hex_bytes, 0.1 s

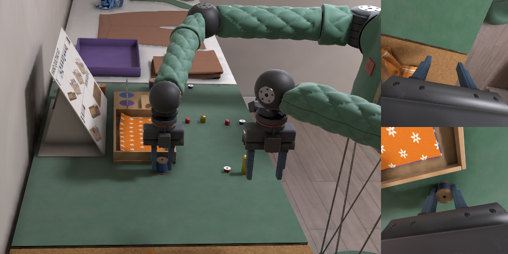R -30 868 1573, 0 100 0, 99 0 11, 33. L 211 709 1270, 0 100 0, 99 0 11, 59. Camera 891, 3 43 90, 100 -6 0

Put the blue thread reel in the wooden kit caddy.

7FF7FE7DE800800800FF6800800800800800800767
